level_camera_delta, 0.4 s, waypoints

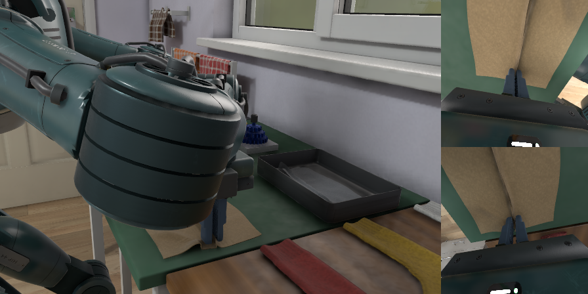R -3 314 522, 1 100 -1, 89 0 45, 7. L -70 314 651, 1 100 0, -90 1 -44, 3. Base. Camera 327, 1 32 95, 100 -3 0

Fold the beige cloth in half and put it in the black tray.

R500500500500501501494 L499504500500500501497 B500500500
